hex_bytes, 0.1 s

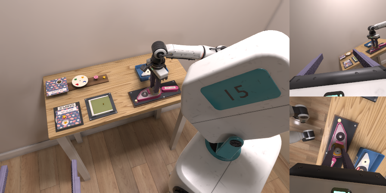R 85 816 704, 0 100 0, -50 0 87, 32. L -216 464 149, -27 9 96, 92 33 23, 128. Base. Camera 1667, 3 78 62, 100 -4 0

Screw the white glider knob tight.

80680A7FF7FD802558BFA800800800800800800000800800800
